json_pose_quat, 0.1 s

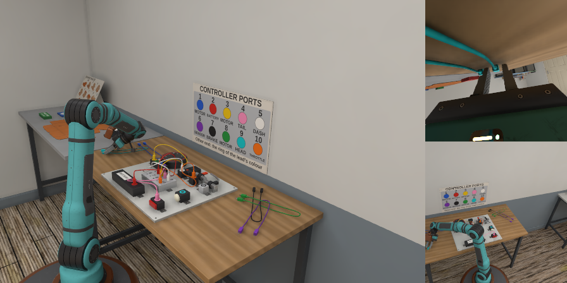R 488 437 17, -58 56 -59, -69 -72 0, 27. Base. Camera -463 -1189 725, 72 61 -33, 66 -75 3
{"arm": {"position": [0.488, 0.437, 0.017], "rotation": [0.171, -0.826, 0.333, 0.421], "gripper": 0.027}, "base": [0.000, 0.000, 0.000]}

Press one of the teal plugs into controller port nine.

{"arm": {"position": [0.487, 0.437, 0.016]}}
